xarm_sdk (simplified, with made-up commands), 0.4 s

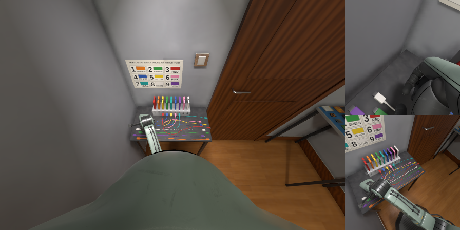R 556 255 834, -11 22 -97, 98 18 -7, 10, tips 23 36 129, 23 77 131, 8 53 89, -13 49 79. Base. Camera 103 2 1644, 58 1 -82, 2 -100 0
arm.set_servo_cartesian([555.9, 254.6, 833.6, -176.0, -13.7, 99.6])
arm.set_gripper_position(76)
arm.move_thumb(22.6, 35.8, 128.7)
arm.move_index(23.4, 77.4, 130.5)
arm.move_middle(8.2, 52.7, 89.4)
arm.move_ring(-13.4, 48.6, 79.4)
base.move(0.0, 0.0, 0.0)

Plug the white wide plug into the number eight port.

arm.set_servo_cartesian([554.5, 270.2, 817.0, -176.2, -14.1, 99.9])
arm.move_thumb(22.6, 35.6, 128.7)
arm.move_index(23.1, 77.2, 130.5)
arm.move_middle(8.2, 52.9, 89.5)
arm.move_ring(-13.4, 48.6, 79.5)
base.move(0.1, 0.0, 0.0)
